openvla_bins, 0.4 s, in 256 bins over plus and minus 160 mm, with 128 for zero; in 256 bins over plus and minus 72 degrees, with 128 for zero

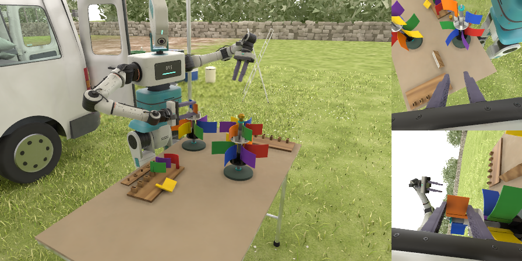R -14 -125 1567, 76 -24 60, 0 93 37, 54. L 260 -322 1754, -31 95 8, -68 -28 68, 38. Base. Camera 1527, -1 -93 -38

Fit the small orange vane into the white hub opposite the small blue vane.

128 135 131 128 128 128 88 128 128 128 128 128 128 75 128 128 128
